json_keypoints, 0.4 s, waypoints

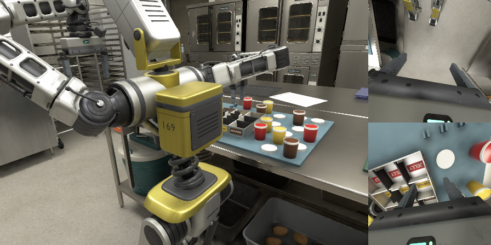R 139 -612 115, -1 1 -100, -4 -100 -1, 67. L 256 113 347, 0 0 -100, 0 100 0, 110. Base. Camera -481 468 465, 64 -68 -36, -74 -67 -6
{"right": {"points": [139.5, -613.0, 234.9, 140.8, -568.2, 115.3, 136.9, -655.4, 114.4]}, "left": {"points": [255.4, 113.6, 467.0, 255.4, 178.4, 346.8, 255.7, 48.4, 347.2]}, "base": [0.0, 0.0, 0.000]}

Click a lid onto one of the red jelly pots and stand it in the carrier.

{"right": {"points": [170.2, -669.9, 220.3, 174.4, -626.6, 100.2, 164.8, -713.4, 100.3]}, "left": {"points": [255.4, 113.8, 466.9, 255.4, 178.6, 346.8, 255.7, 48.6, 347.0]}}
